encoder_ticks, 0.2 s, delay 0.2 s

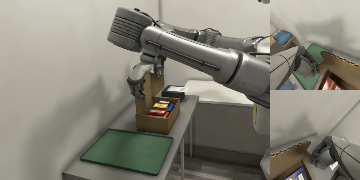R joints 76 60 -49 102 -112 109 -72, 648 -212 202, -2 27 -96, 58 -78 -23, 0, tips 17 42 134, 25 56 135, 7 56 135, -11 55 131. L joints 112 43 -93 95 -87 90 -38, 622 44 201, 3 -27 -96, -40 -89 24, 0, tips 17 -42 134, 25 -56 135, 6 -57 135, -11 -56 132. Torso joints 635. Base. Camera 153 867 565, 48 -81 -34, -87 -48 -9
2913,2727,1493,3214,773,3283,1225,0,17,42,134,25,56,135,7,56,135,-11,55,131,3320,2535,984,3134,1056,3070,1612,0,17,-42,134,25,-56,135,6,-57,135,-11,-56,132,635,0,0,2048

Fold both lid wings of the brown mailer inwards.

3001,2730,1361,3180,891,3268,1499,0,18,68,123,22,44,129,6,47,131,-11,51,130,3308,2507,993,3086,1133,3099,1818,0,19,-69,122,22,-44,129,6,-50,131,-11,-51,130,634,0,0,2048
